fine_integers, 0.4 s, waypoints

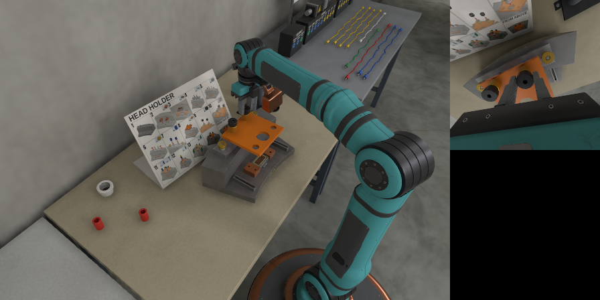R 619 97 223, 0 0 -100, 36 -93 0, 33. Base. Camera -211 488 949, 65 -24 -72, -35 -94 1
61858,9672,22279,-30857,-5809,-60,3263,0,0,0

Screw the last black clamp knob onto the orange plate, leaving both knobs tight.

61808,9668,22273,-30860,-5812,-43,4264,8,95,2
